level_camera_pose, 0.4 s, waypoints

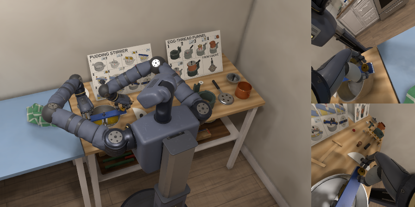R -112 1400 1292, 0 100 0, 89 0 45, 32, tips 15 23 124, 24 71 126, 6 70 125, -10 41 59, -22 40 54. L -323 1400 1205, 0 100 0, -54 0 84, 31, tips 15 -24 124, 24 -70 125, 6 -70 125, -10 -41 60, -22 -41 54. Base. Camera 1520, 4 72 69, 100 -6 0
R472850573500600500589500545032t500500500i500500500m500500500r500500500l500500500 L419850551500600500446500584031t500500500i500500500m500500500r500500500l500500500 B500500500

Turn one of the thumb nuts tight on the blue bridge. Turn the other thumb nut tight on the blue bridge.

R472850573500600500588500547032t500499500r500499506l501500504 L419850551500600500444500583031t500501500r500501504l501503504
